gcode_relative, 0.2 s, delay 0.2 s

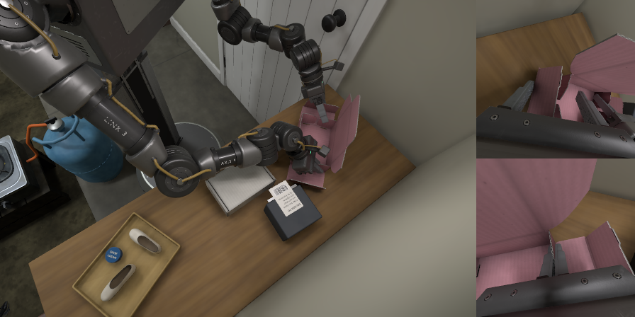R 659 -39 19, 68 11 -73, 15 -99 -1, 1. L 609 153 57, 62 -26 -74, 13 -90 43, 83. Base. Camera 529 -434 767, -15 39 -91, 91 41 2

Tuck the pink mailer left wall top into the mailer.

T1 G91 G1 X0.0 Y0.0 Z0.0 A0.0 B0.0 C0.0 S0.2
T2 G91 G1 X0.6 Y-7.7 Z7.2 A-7.3 B-3.4 C2.2 S74.2
